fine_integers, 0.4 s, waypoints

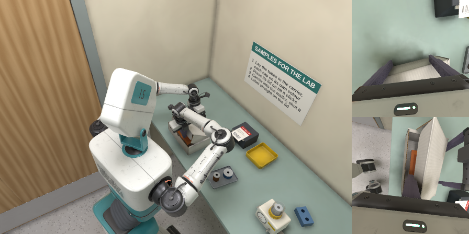R 449 92 91, 22 7 -97, 94 -27 19, 0. L 601 105 42, 2 -27 -96, -26 -93 26, 128. Base. Camera -240 -553 1196, 49 50 -71, 72 -70 0
44933,9169,9064,24160,18497,3286,0,60117,10493,4198,28426,-3774,760,12795,0,0,0

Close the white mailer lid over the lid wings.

43980,9388,9277,24133,18351,3409,0,60025,10482,4173,28415,-3786,773,12800,6,2,0
